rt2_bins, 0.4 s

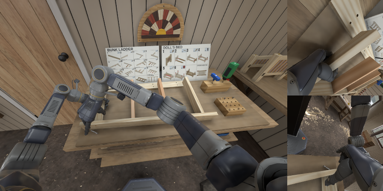R 387 204 956, 9 15 -98, -87 50 0, 71, tips 15 -12 123, 15 104 124, 6 43 74, -10 40 66, -22 39 60. L 588 204 892, 2 -100 -8, -20 -8 98, 7, tips 15 -43 118, 24 -71 123, 5 -58 122, -12 -67 120, -26 -83 109. Base. Head -4 45. Camera 116 -3 1395, 70 -5 -71, -7 -100 0

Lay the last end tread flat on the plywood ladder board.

0 128 128 128 128 128 128 67 128 128 128 128 128 128 128 128 128 128 128 128 128 128 128 126 109 128 128 128 128 255 129 125 125 128 128 128 128 128 128 128 130 127 128 128 128 130 147 128 128 128
